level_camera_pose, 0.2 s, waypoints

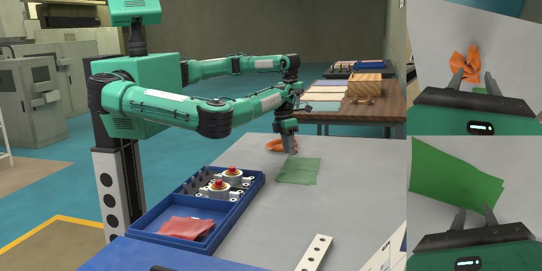R 284 438 1254, 10 98 -15, 19 -16 -97, 41. L 370 359 1603, 0 100 -1, 91 -1 -41, 50. Base. Camera 526, -2 27 96, 100 7 0
R571609564510598485519484403041 L593590651500600499591499459050 B500500500

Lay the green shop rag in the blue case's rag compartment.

R573609565507599487505487401041 L593589652499600500591501459050
